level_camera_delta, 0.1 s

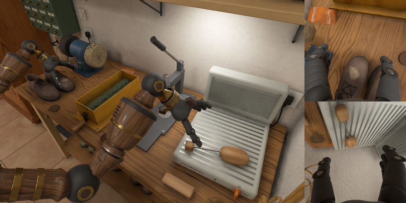R 157 512 443, 69 72 -5, 27 -20 94, 126, tips 0 -75 145, 23 74 146, 0 74 146, -23 74 146. L -521 624 930, 55 84 4, -34 27 -90, 126, tips 0 76 145, 23 -74 147, 0 -74 147, -23 -74 147. Camera 1550, -2 67 74, 100 3 0

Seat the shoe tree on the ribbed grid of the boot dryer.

done
